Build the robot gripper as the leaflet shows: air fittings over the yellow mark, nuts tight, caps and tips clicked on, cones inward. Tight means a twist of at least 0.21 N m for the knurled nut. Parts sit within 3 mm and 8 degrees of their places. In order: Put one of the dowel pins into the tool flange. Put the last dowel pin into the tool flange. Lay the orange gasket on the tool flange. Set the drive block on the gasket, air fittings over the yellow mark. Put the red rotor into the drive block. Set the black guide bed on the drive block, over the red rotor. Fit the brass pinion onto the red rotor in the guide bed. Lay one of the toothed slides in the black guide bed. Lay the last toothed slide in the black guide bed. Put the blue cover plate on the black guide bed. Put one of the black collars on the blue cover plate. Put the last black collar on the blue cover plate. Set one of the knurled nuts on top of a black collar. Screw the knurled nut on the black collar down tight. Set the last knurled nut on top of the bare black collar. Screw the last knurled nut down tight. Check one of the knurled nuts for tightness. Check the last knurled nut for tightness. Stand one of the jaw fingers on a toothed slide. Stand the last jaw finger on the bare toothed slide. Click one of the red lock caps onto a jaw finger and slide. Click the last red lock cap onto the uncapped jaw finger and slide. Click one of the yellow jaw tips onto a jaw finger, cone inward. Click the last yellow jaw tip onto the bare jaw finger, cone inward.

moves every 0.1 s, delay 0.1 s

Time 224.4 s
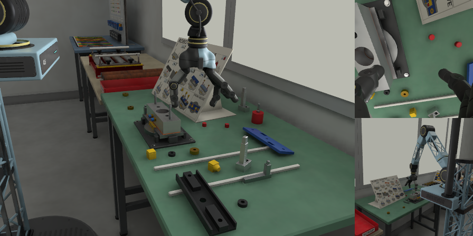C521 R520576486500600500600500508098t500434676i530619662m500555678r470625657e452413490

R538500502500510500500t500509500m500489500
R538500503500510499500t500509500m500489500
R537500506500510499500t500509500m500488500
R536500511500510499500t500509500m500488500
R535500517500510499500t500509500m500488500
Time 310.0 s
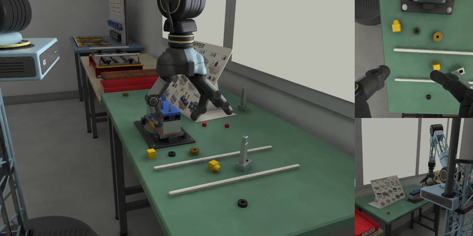C521 R505568424500600501593499536069t500445676i530625657m500537666r470625657e446408465

R526509465t500510495m500490495
R528515468499500500500t500511490m500490499
R528520470t500511486m500495500
R528524472t500510486m500495499
R528526473t500509491
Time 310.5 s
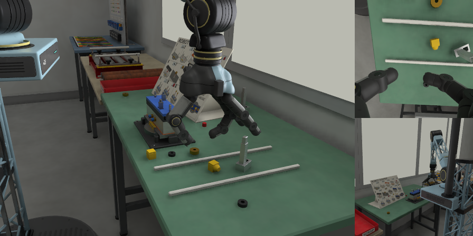C521 R519577407499600501593501536040t500463662i530625657m500526660r470625657e458422455

R529527473t500508496m500498500
R529527474t500506499e524535484
R527526475t500505501
R525525478t500503501m500499500
R521523481t500504499i500498502m500496498r500497502
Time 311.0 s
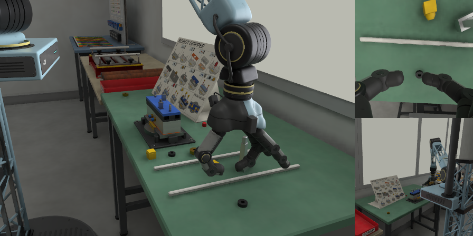C521 R533591394499600501593501536029t500472658i530625657m500524660r470625657e470440446

R517520485t500502500i500499500m500500499r500501500
R510513491m500498499r500500501
R505507496i500502498m500502501r500502499
hold
hold
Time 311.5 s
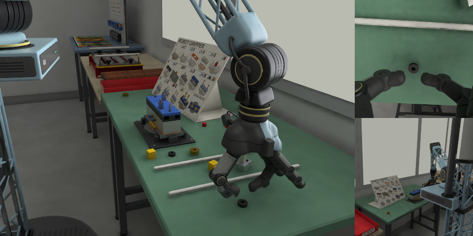C521 R538597389500600500593500536026t500474658i530622660m500523660r470625657e474448442

hold
hold
R500503500
R500508499
R500515499
R500518499
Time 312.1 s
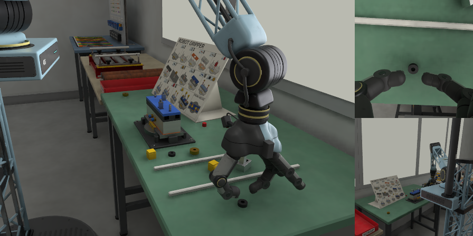C521 R538599389500600500593500536027t500474658i530623659m500523660r470625657e474450441

R500515500
R500508500
R500502500
hold
hold
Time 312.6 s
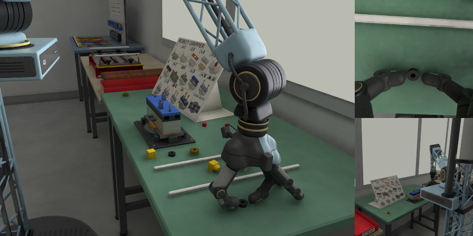C521 R539604389500600500593500536027t500474658i530623659m500523660r470625657e476452440

Rt500504500i500502498m500497500
Rt500505500m500495500
Rt500505500
Rt500504500i500502498m500495500
Rt500503500m500495500
Rt500499500m500499500
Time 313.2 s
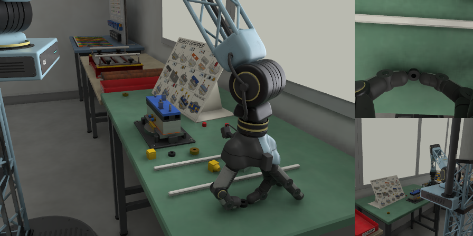C521 R539604389500600500593500536017t500478658i530622659m500519660r470625657e475452440

Rt500500499i500502498m500497498r500499501
Rt500501498i500499501m500496497r500496504
Rt500503498i500497503m500495497r500494505
Ri500496503m500496499r500494505
Rr500494504
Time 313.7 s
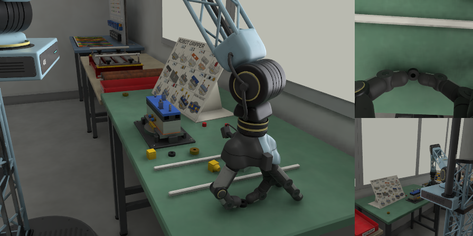C521 R539604389500600500593500536015t500479657i530619662m500516659r470620661e475452440

Rt500503499i500497502m500496499r500494505
R500500500i500494504r500493505
R499498500i500493505r500493505
R499491500t500504499i500493505m500495498r500497502
R499481500i500492505m500495498r500495503
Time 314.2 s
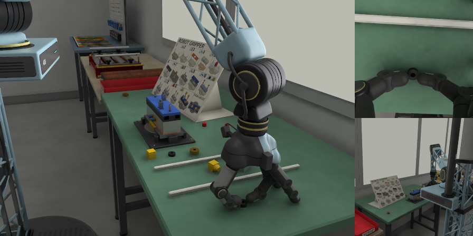C521 R538603389501600500593499536013t500479657i530612667m500516659r470613667e475451440

R501467501i500493504r500493504
R500455501t500502499m500497499
R500447500500500501500r500495503e487471514
R499444499t500503499i500498501m500496499
R499447504i500497502m500495498r500496502
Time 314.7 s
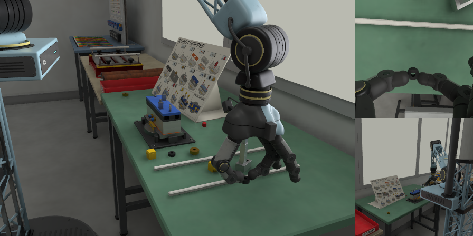C521 R538586389500600500593500536013t500480658i530605671m500516660r470605671e470440444

R495453509t500504498i500494503m500494497r500495503
R489466520i500494503r500494503
R482481533t500505497i500495502m500493496r500494503
R477493544i500496502
R474498549t500505498m500493497r500497501
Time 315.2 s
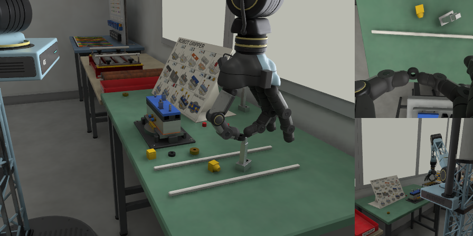C521 R534565397500600500593500536013t500480658i530598675m500516660r470598675e461425453

R473499550t500504498i500498501m500494497r500498501
R473500550t500505498m500493497
R473500550m500492496e484481529
R473500551i500499500m500493497r500499500
R473500551t500503499i500501500m500495498r500501499
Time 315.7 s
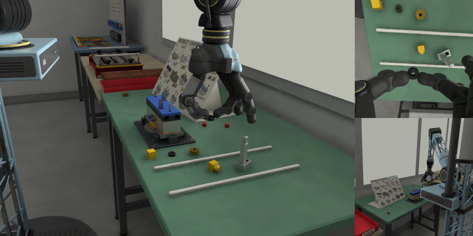C521 R519565425500600500593500536013t500480658i530595676m500516660r470595676e450411470

R472499549i500505498m500496498r500505497
R472500549i500507497r500508496
R473500550i500507496r500508496
R474500550i500506496r500506497
R474501549r500504498
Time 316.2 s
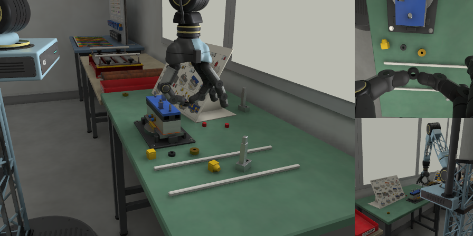C521 R506565449500600500593500536013t500480658i530601673m500516660r470602673e442404480

R476505542
R482511532i500502499
R490513519
R496511509r500501499
R499506502i500501500r500502499
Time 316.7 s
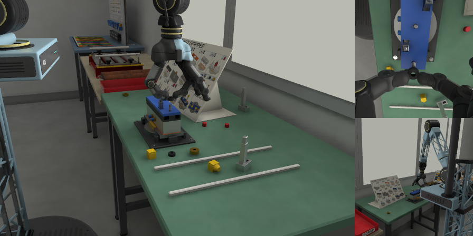C521 R496569469500600500593500536013t500480658i530606670m500516660r470605671e438401488

hold
hold
hold
R500500500500500499500
R501502499499500497500
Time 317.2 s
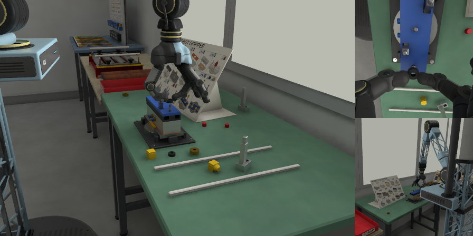C521 R496570469500600500593500536013t500480658i530607670m500516660r470607670e438402488

R501503498499500497500
R500504499
R500505500
R500506500
R500506500
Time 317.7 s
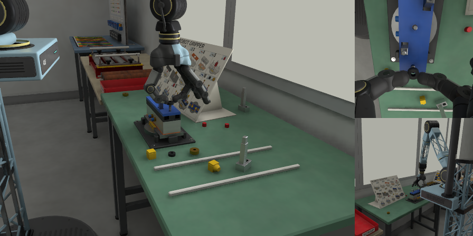C521 R496572468503600499593498536013t500480658i530607670m500516660r470607670e439402487

R499506500
R499505500
R500505500
R500505500
R500506500
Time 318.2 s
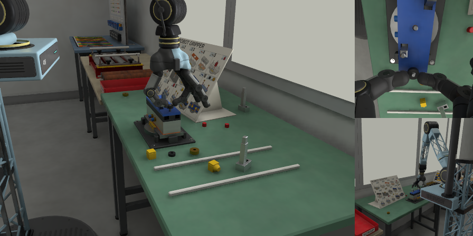C521 R496575469503600499593498536013t500480658i530607670m500516660r470607670e442404487

R500506500
R500505500
R500504500
hold
hold
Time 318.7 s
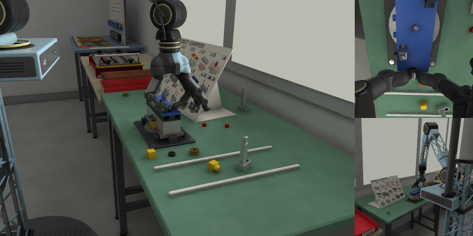C521 R496577468503600499593498536013t500480658i530607670m500516660r470607670e443405486

R500500500t500503498i500498501m500494498r500497501
Ri500496502r500495503
Ri500495503r500495503
Rt500504498i500495503r500496503
hold
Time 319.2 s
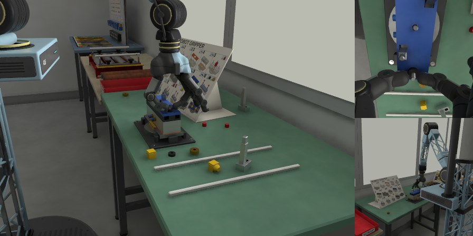C521 R496577468503600499593498536013t500480658i530603672m500516660r470602673e443405486

hold
Rt500502499m500497499r500499500
R500501500t500501500i500501499m500499500r500501499
Rt500499500m500501500
R500500500
R500498500t500498500m500502500
R500494500t500498500m500502500
R500486499500503500500t500495500i500509495m500506500r500509495
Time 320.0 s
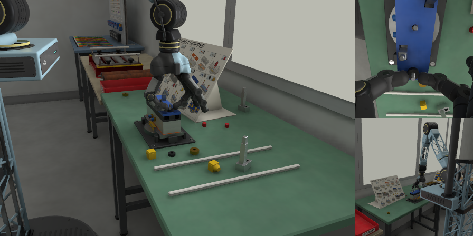C521 R496577468503600499593498536015t500479658i530602673m500517660r470602673e442405486

R500481497500508500500t500495500i500516490m500506500r500515491
R500483494501517500500t500497500i500517488r500516489
R500490492501526500500i500513490r500512490
R501495490501531500500i500508493r500508493
R501499490501533500500i500505496r500506495
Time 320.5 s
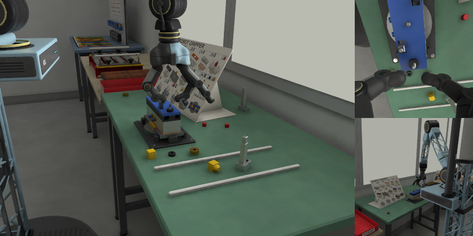C521 R496570466503600500600497508026t500474658i530621660m500523661r470619661e438402489

R501500489500534501500
R501500488500535501500
R501500489500535500500
R500500489501534500500
R501500489501534500500e507507514
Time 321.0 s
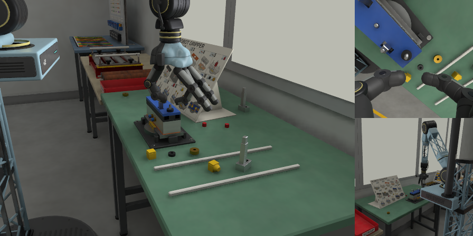C521 R496569460502600499585498447026t500474658i530624657m500523661r470624657e440404494

R501500489500534500500e507507515
R501500490500534501500e507508514
R500500489500534501500e507508512
R501500488500534500500e508508513
R501500489500534500500
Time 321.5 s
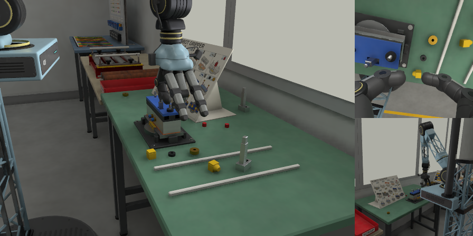C521 R497569454501600500537499407026t500474658i530624657m500523661r470624657e444408501

R501500489500534500500
R501501489500534501500
R501501489500534501500
R501503489500533500500
R500512491500527500500
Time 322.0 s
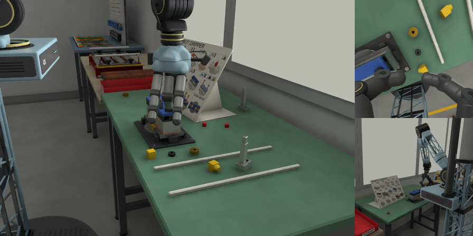C521 R497570449500600500481500402026t500474658i530624657m500523661r470624657e448412506

R499523493500520500500
R500537496500511500500e526525498
R500547499500504500500
R500548500
R500542500
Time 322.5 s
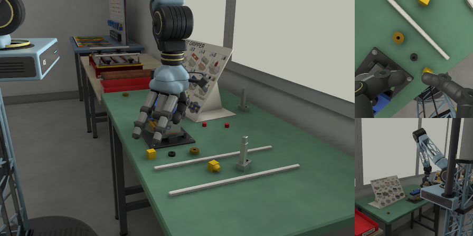C521 R497587446499600500451500413026t500474658i530624657m500523661r470624657e463426505

R500527500
R500513500
R500504500
hold
hold
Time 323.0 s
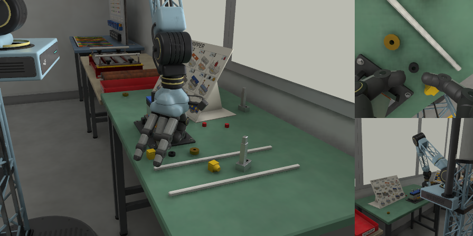C521 R497597446500600500452500412026t500474658i530624657m500523661r470624657e467431502

hold
R500503500
R500507500
R499514499
R499517499
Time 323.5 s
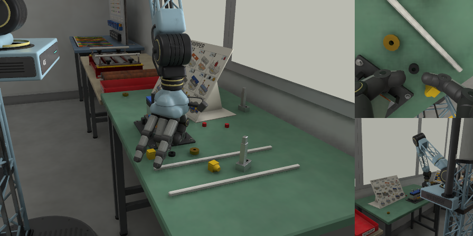C521 R497599446500600500452500412026t500474658i530624657m500523661r470624657e469432500

R499514499
R500508500
hold
hold
hold
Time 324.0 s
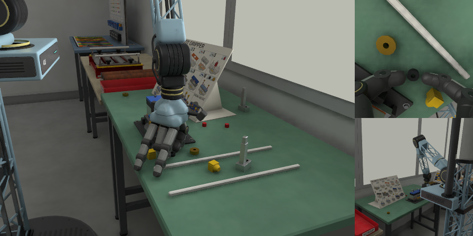C521 R497604446500600500452500412026t500474658i530624657m500523661r470624657e471435498

Rt500504500m500496500
Rt500506500m500494500
hold
Rt500504500m500494500
Rt500498499m500499499
Rt500500499i500499501m500496498r500499501
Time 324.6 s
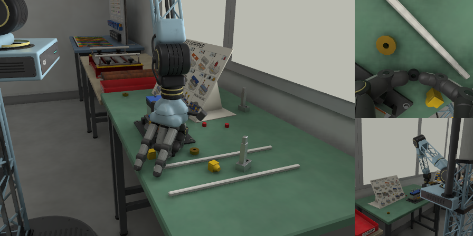C521 R497604446500600500452500412016t500479659i530624657m500518661r470624657e471435498

Rt500501498i500494505m500495497r500494505
Ri500493506r500493506
Rt500503499i500492506m500496499r500492506
Ri500492506m500496499r500492506
Ri500493505r500493505
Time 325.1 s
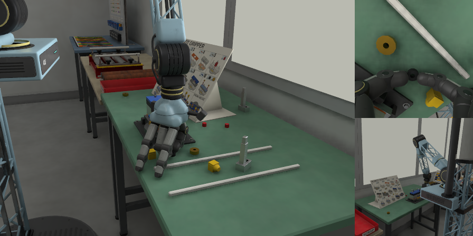C521 R497604446500600500452500412014t500479658i530616664m500515660r470616664e471435498

Rt500503499i500493505r500493505
Rt500504499
R501499501m500496498
R500493502
R500483503
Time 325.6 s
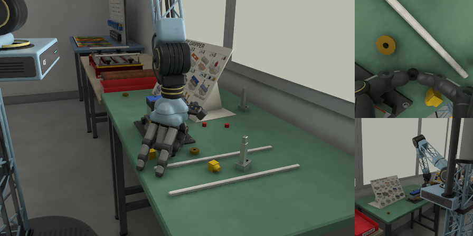C521 R497603446500600499452499412013t500479658i530611668m500515660r470610668e470434500

R499471504t500504498i500495503m500493497r500495503
R498460507t500505498i500494503r500495503e476475519
R497453509t500505497i500493504m500492496r500494504
R497450511i500492504r500493504
R497450511i500492504
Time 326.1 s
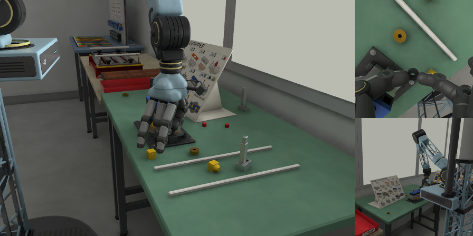C521 R496582450501600500452500412013t500479658i530602673m500515660r470603673e457420508

R497450511
R496454515i500496502r500497501
R494461520r500497501e464480521
R492473530i500498501r500496501
R490486540
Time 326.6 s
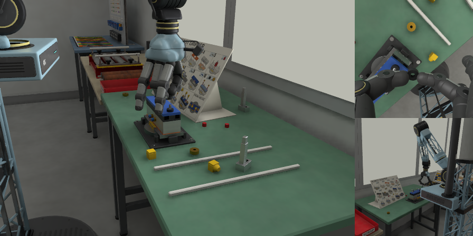C521 R493560459501600500452501412013t500479658i530596676m500515660r470597675e437408517

R488495547
R486499550
R486500551
R486501551
R487504549e478500524
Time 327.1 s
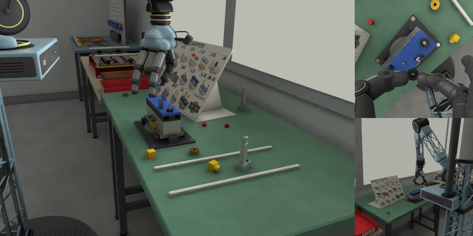C521 R487559485500600500452500412013t500479658i530595676m500515660r470595676e423404529

R488510546e484504524
R490517540e493507520
R492523531e502509515
R494521520e506509510
R496513511e505505504
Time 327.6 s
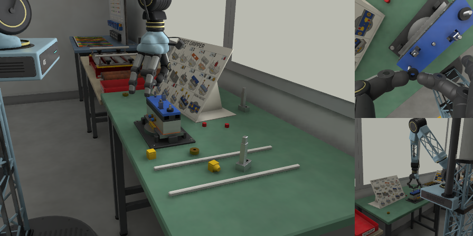C521 R482567503500600499452500412013t500479658i530595676m500515660r470595676e419407538

R499505504e503502500
Re502500499
R500501499500501500500
R500500500
hold
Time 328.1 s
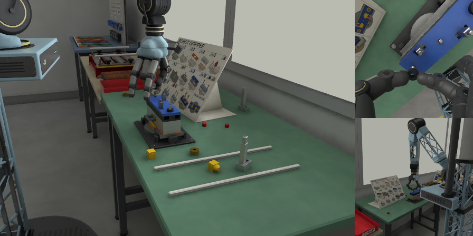C521 R481570505500600500451500413013t500479658i530595676m500515660r470595676e420408540

hold
R499501499
R498503499501500500500
R498504500502500499500
R499505500
R500505500
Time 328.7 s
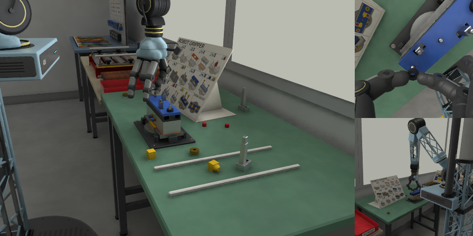C521 R481571505501600501451502413013t500479658i530595676m500515660r470595676e422408538

R500506500
R500506500
R500505500
R500505500
R500505500
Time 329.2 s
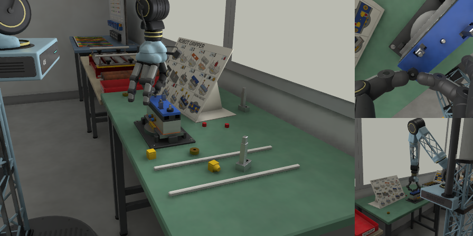C521 R481574505501600501451502413013t500479658i530595676m500515660r470595676e424409538

R500505499
R500505500
R500506500
R500506500
R500504500
